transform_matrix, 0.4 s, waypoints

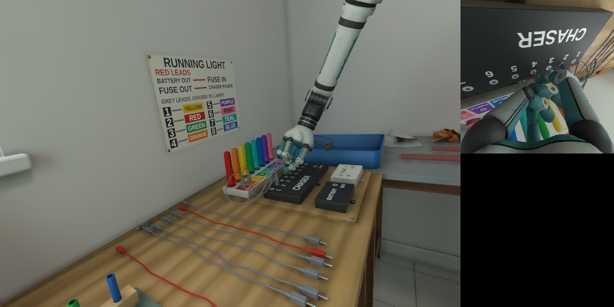R 597 -187 65, 35 42 -84, 70 48 53, 18, tips 0 29 99, 16 -1 145, 6 -9 116, -6 -10 116, -7 0 140. Base. Camera 308 489 319, 59 -77 -24, -80 -58 -13
matrix: -0.627 0.696 0.349 0.597 0.769 0.485 0.416 -0.187 0.121 0.530 -0.840 0.065; gripper: 0.018; thumb: 0.000 0.029 0.099; index: 0.016 -0.001 0.145; middle: 0.006 -0.009 0.116; ring: -0.006 -0.010 0.116; little: -0.007 0.000 0.140
base: 0.000 0.000 0.000

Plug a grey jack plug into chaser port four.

matrix: -0.627 0.697 0.348 0.596 0.769 0.485 0.416 -0.187 0.121 0.529 -0.840 0.058; gripper: 0.019; thumb: 0.000 0.028 0.100; index: 0.004 -0.001 0.139; middle: -0.005 -0.011 0.106; ring: 0.006 -0.011 0.105; little: 0.003 -0.001 0.134
